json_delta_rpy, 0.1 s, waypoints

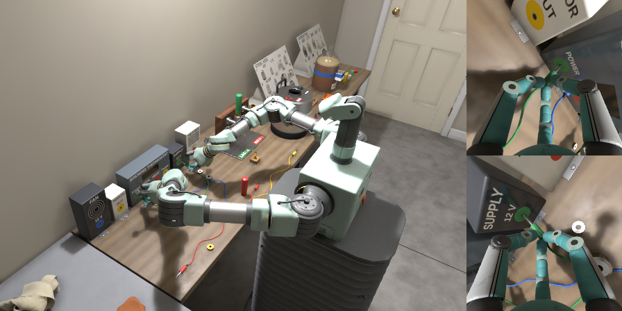R 677 -76 56, 62 4 -79, -78 -5 -62, 8, tips 0 -21 147, 9 1 146, -6 -2 143. L 690 198 56, 67 -2 -74, 74 -3 67, 9, tips 0 20 146, 9 -2 144, -9 -2 144. Base. Camera -147 964 1105, 40 -70 -59, -85 -53 5

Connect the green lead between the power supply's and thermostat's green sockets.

{"right": {"position": {"x": 1.9, "y": 1.1, "z": -0.4}, "rotation": {"roll": 0.0, "pitch": 0.1, "yaw": -0.8}, "grip": 0.05, "thumb": {"thumb_x": 0.0, "thumb_y": 0.8, "thumb_z": -0.4}, "index": {"index_x": -12.4, "index_y": -2.4, "index_z": -6.0}, "middle": {"middle_x": 13.5, "middle_y": -2.7, "middle_z": -8.3}}, "left": {"position": {"x": -1.0, "y": 0.6, "z": 0.1}, "grip": 0.00, "thumb": {"thumb_x": 0.0, "thumb_y": -0.1, "thumb_z": 0.0}, "index": {"index_x": -10.1, "index_y": 0.9, "index_z": -4.6}, "middle": {"middle_x": 11.0, "middle_y": 0.6, "middle_z": -4.6}}, "base": {"forward": -0.1, "left": 0.2, "turn_left": 0.0}}
